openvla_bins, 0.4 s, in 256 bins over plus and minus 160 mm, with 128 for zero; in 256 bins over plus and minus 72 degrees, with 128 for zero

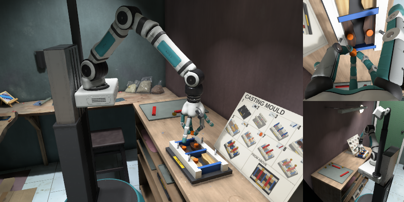R 189 140 1030, 3 94 34, -69 -22 69, 17, tips 0 -16 147, 105 -35 136, 9 12 147, -10 14 147, -106 -34 136. Base. Camera 584, -3 -94 -33

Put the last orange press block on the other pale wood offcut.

158 163 57 128 137 131 3 128 128 128 128 128 128 128 128 128 128 128 128 128 128 128 128 128 128
